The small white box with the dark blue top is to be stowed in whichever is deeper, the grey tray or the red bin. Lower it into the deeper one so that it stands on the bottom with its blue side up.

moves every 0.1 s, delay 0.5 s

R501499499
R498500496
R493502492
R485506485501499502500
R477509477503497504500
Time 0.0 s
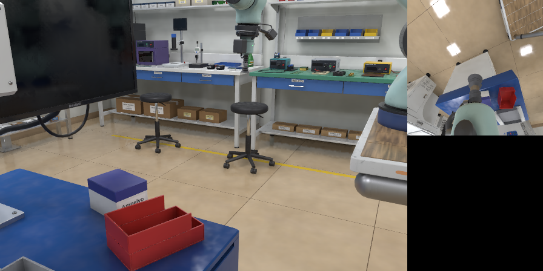C517 R530529504496600500573503432040e580411460

R471512471504495506500
R467514468505493508500
R466515467505490510500
R466514467505489511500
R466515467505488510500
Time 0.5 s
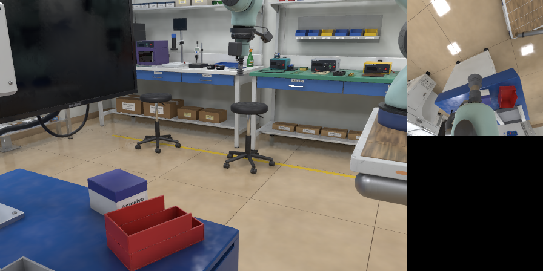C517 R524531499494600501574505433040e577412459

R466516467504487509500
R467517468503486507500
R467517468503486504500
R467518467503487502500
R467518468502487502500
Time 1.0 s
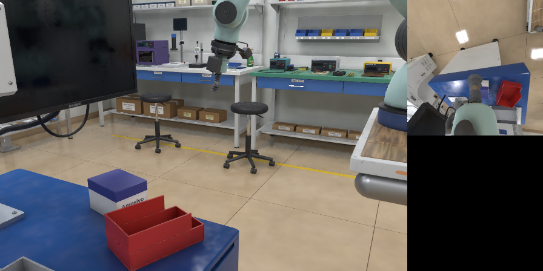C517 R505539481477597508582523447040e567416450

R467519468501488502500
R467519468501490502500
R468520469501492502500
R469521469500494502500
R470521471499496503500
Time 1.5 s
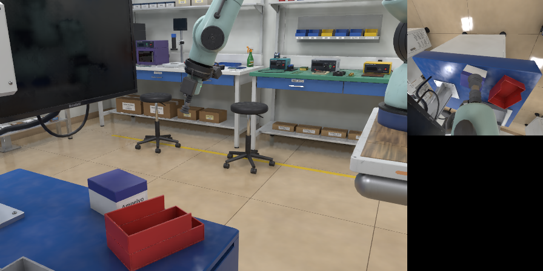C517 R486550463467594506590533471040e554425440

R472519473
R478515478498500502500
R486510486
R493505493
hold
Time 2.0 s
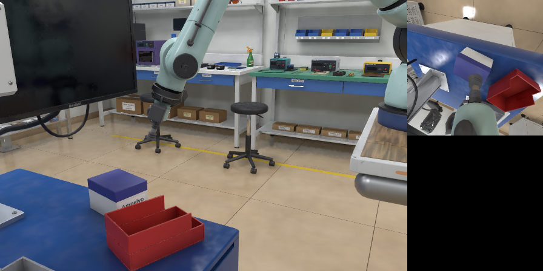C517 R467562446464593501592536487040e541439432

hold
R501498500
hold
hold
R502497500
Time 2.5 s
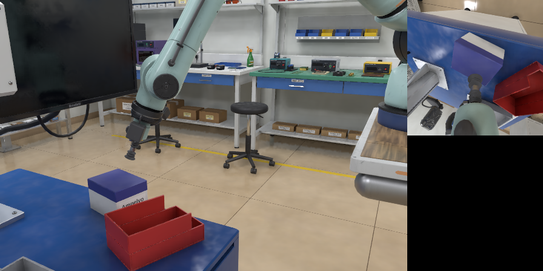C517 R458569438462593499592538486040e534449426

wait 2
R501499500
R497501499500499498500e497503506
R492503498500499496500e494507510
R489504498500500492500e491512512
R489506498500500489500e489516514
R491507498500500487500e488519514
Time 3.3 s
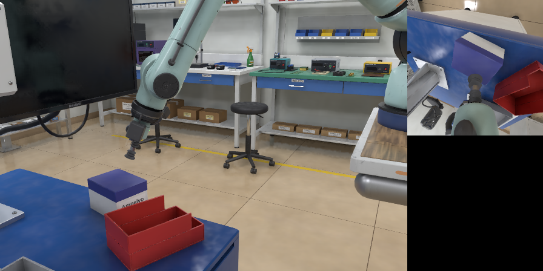C517 R458568438462592499592538486040e535449426

R494507499501500487460e488520512
R496507499501500489500
R497508499500500490500
R498510500500500490500
R499510500500500492500
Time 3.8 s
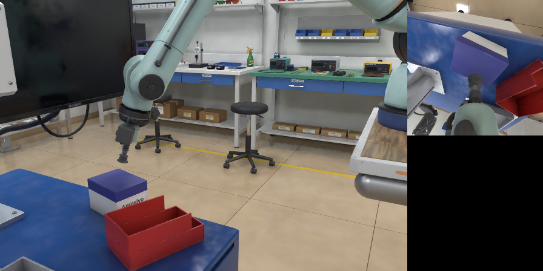C517 R453571437473596499596527487040e531454431

R500511500500500495500
R501511500
R501510499500500499500
R501506499
R501503500
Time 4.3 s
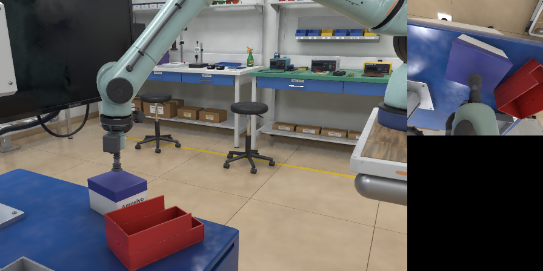C517 R451576437495600500599505487000e525465436

R501503500
hold
hold
R501496500
R501488500
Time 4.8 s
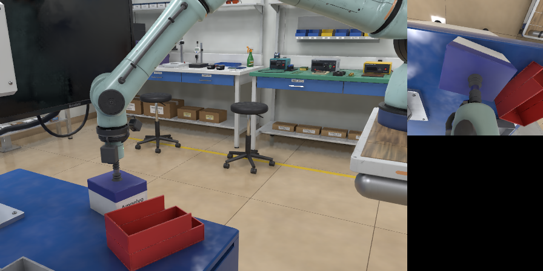C517 R450581436500600500599500487000e523471436

R501473498500498500500
R503463496500494500500
R505463493500489500500
R507469491500485500500
R508476490500483500500
R509482489500482500500
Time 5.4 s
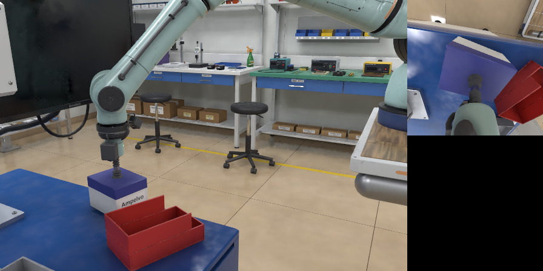C517 R451578436500600500599500488000e523470437

R510486488500482500500
R510489487500483500500
R510491487500483500500e506490504
R510493487500483500500
R510494487499482500500
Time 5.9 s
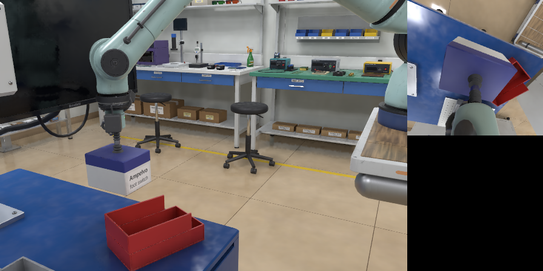C517 R454562432500600500599500513000e529457437

R510496487499482500500
R510498488500483500500
R510497487500483500500
R511498486500483500500
R511498486500482500500
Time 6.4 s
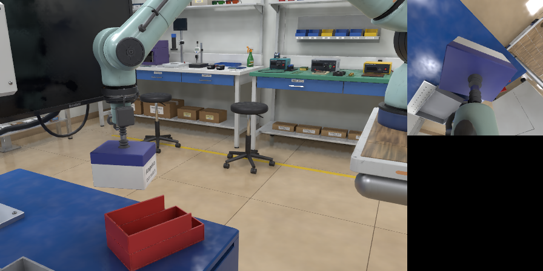C517 R459558425500600500589500546000e532451438

R511498485500482500500
R511498485500483500500
R513499483500483500500
R514500482500483500500
R515501479500484500500
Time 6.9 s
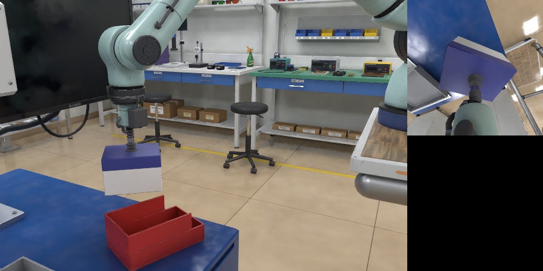C517 R464558418500600500569500573000e534448437

R516503478500487500500
R514504482500492500500
R510504488500496500500
R506502494
hold
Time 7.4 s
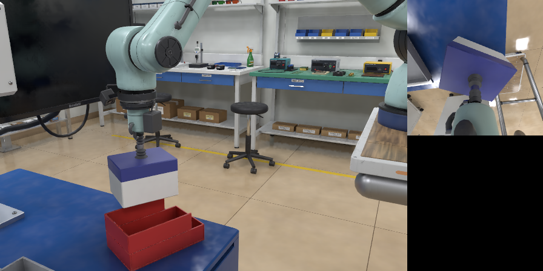C517 R471558408500600500541500591000e536445436

hold
hold
R501502501
R501506501
R501511500
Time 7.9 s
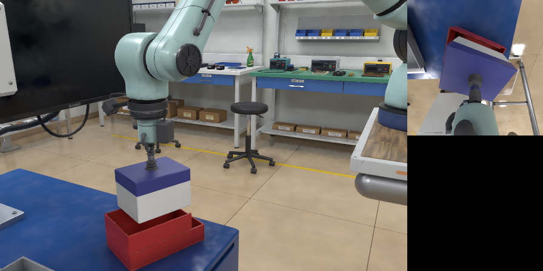C517 R476561401500600500530500595000e536445431

R501515499500500501500e493510499
R501519500
R501521500
R501520500
R500518500
R500514500
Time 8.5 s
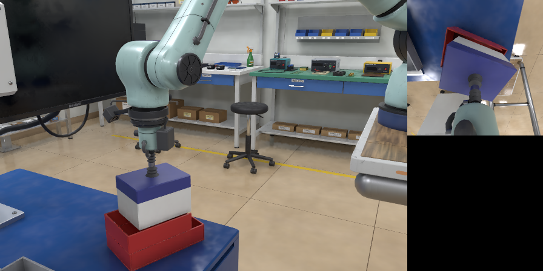C517 R476565401500600500531500595000e535447431

R501511500
R501507500
R501505500
hold
hold
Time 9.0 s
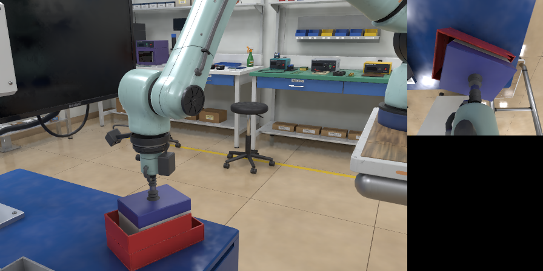C517 R476577402500600500530500595000e531454429

R501500499500500500530
hold
hold
hold
hold
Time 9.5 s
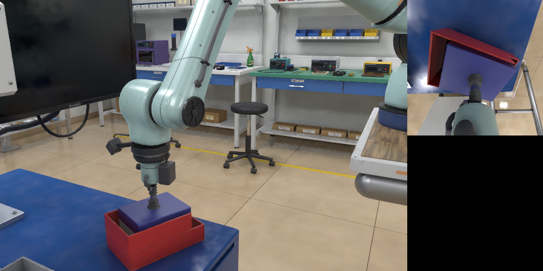C517 R476580402500600500531500595000e530457428

hold
R501497501
R501491501
R501484500500500501500
R502473500498500505500
R502464500497500510500
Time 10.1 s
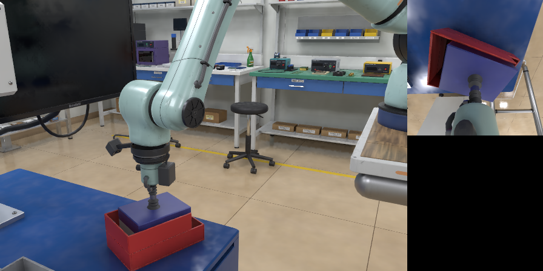C517 R476580401500600500530500595040e530457427

R503463500496500514500
R503465501496500516500
R504465501496500516500
R504465500496500514500
R504471501498500509500
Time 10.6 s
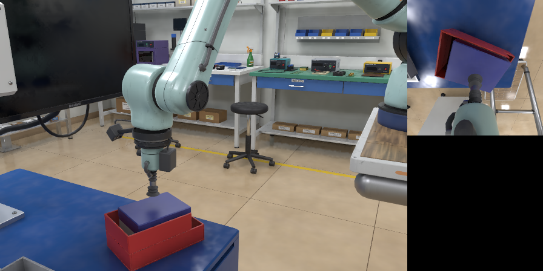C517 R476572402494600498530503595040e533451428

R503480501499500504500
R502490500
R502497500500500501500
hold
hold
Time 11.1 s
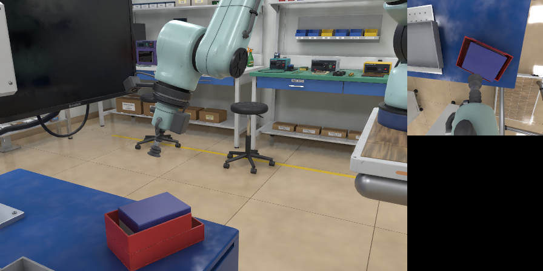C517 R477553402468594491527518594040e550432419

hold
hold
hold
hold
hold
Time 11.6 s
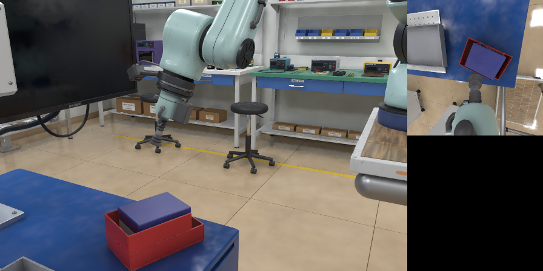C517 R478549402465593491527520594040e554429417

hold
hold
hold
hold
hold
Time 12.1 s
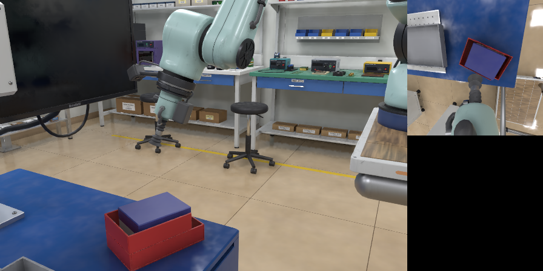C517 R478549402465593491527520594040e554429417

hold
hold
hold
hold
hold
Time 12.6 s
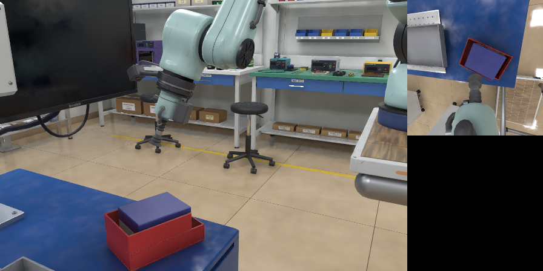C517 R478549402465593491527520594040e554429417

done
